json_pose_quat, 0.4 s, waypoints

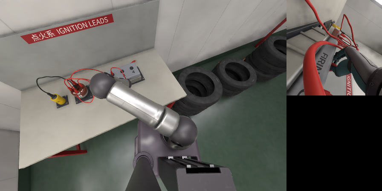R 506 474 125, 81 55 -20, -56 83 0, 8, tips 16 33 124, 25 57 126, 7 57 126, -10 43 56, -22 42 51. Base. Camera 4 157 836, 43 -1 -90, -2 -100 0
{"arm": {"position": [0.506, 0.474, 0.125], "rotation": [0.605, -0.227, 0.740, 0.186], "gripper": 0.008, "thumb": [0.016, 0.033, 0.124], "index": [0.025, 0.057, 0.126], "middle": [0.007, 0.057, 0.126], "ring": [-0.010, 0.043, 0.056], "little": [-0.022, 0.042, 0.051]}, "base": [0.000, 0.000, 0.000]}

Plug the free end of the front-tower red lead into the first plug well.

{"arm": {"position": [0.506, 0.474, 0.128], "rotation": [0.607, -0.226, 0.739, 0.187], "gripper": 0.000, "thumb": [0.015, 0.036, 0.122], "index": [0.024, 0.061, 0.124], "middle": [0.006, 0.062, 0.123], "ring": [-0.010, 0.041, 0.064], "little": [-0.021, 0.039, 0.056]}}
